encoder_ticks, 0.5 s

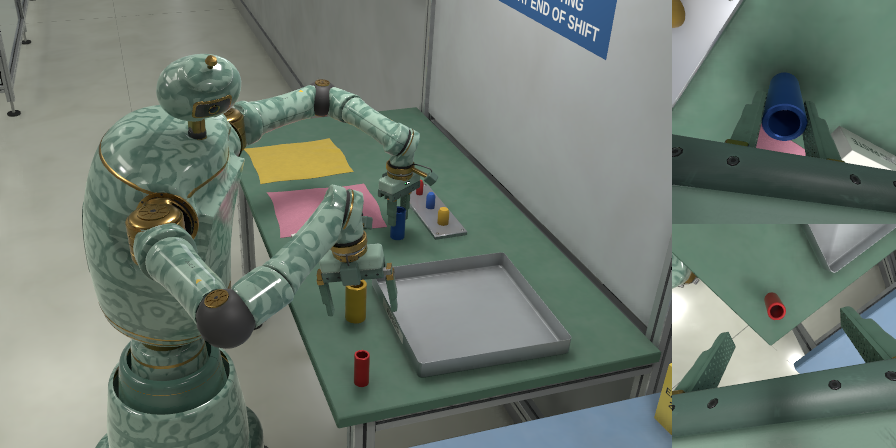R joints 106 57 -75 119 131 -122 14, 492 -249 173, 19 1 -98, 98 -1 19, 110. L joints 106 55 -98 101 122 -101 41, 531 296 57, 0 -1 -100, -59 -81 1, 37. Torso joints 212. Base. Camera 598 -1438 1048, -11 86 -50, 99 13 0
3251,2692,1197,3400,3543,657,2210,110,3258,2677,938,3197,3433,899,2514,37,212,0,0,2048

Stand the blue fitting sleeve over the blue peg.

3251,2691,1197,3400,3543,657,2210,110,3349,2683,950,3148,3553,786,2512,31,212,0,0,2048
